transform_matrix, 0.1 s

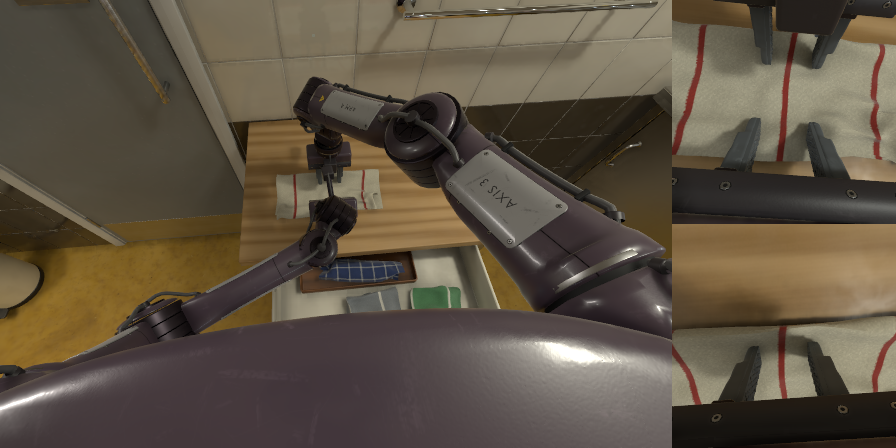R 613 -43 142, 0 0 -100, -1 -100 0, 44. L 524 -39 144, 63 0 -78, -1 -100 0, 44. Base. Camera 121 -7 785, 47 -5 -88, -11 -99 0
right matrix: 1.000 -0.005 -0.001 0.613 -0.005 -1.000 0.001 -0.043 -0.001 -0.001 -1.000 0.142; gripper: 0.044
left matrix: 0.778 -0.008 0.628 0.524 -0.008 -1.000 -0.003 -0.039 0.628 -0.002 -0.778 0.144; gripper: 0.044
base: 0.000 0.000 0.000

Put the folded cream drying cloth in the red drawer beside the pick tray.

right matrix: 1.000 -0.005 -0.001 0.613 -0.005 -1.000 0.001 -0.042 -0.001 -0.001 -1.000 0.141
left matrix: 0.778 -0.009 0.628 0.526 -0.008 -1.000 -0.004 -0.038 0.628 -0.002 -0.778 0.143
